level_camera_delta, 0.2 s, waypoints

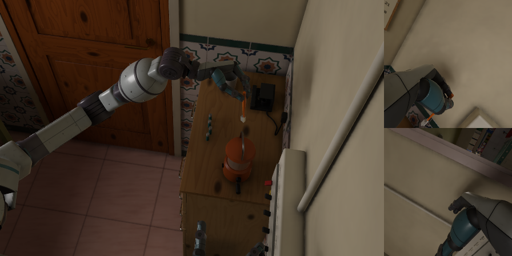R 99 971 353, 39 -17 91, 91 -9 -41, 119, tips 21 -14 152, 30 130 154, 6 130 155. L 180 1101 889, 62 33 -71, -77 11 -62, 4, tips 22 -45 153, 29 -69 154, 6 -70 154. Camera 1618, 1 83 56, 100 -1 0

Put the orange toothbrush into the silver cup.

R501500500 L498503560502492501496t502475490i500517493m500507496
